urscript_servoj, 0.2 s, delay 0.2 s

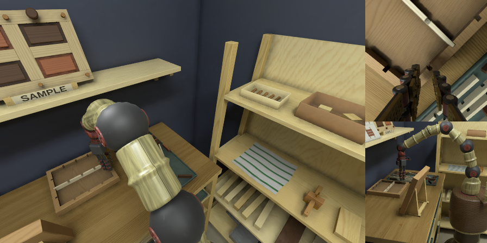R joints 19 19 22 81 1 57 -44, 626 -206 80, 1 1 -100, 41 -91 0, 20. Torso joints 123. Base. Camera 20 112 771, 38 -71 -59, -88 -48 0
servoj([0.3370, 0.3316, 0.3924, 1.4086, 0.0092, 1.0003, -0.7635])
rq_move(216)
set_torso([0.123])
set_base([0.000, 0.000, 0.0000])

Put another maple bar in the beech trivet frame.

servoj([0.4499, 0.2168, 0.4354, 1.5392, -0.0003, 0.9488, -0.3106])
set_base([0.000, 0.000, -0.0001])
